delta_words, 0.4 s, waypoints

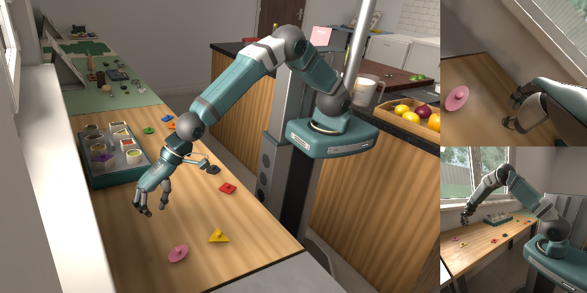R -143 558 656, 0 100 0, -83 0 -56, 24, tips 15 28 124, 24 66 125, 6 67 125. Base. Camera 643, 3 48 88, 100 -5 0

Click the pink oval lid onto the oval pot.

R right 68 down 31 near 76 ccw 8 close 1t500500500i500500500m500500499 B500500500
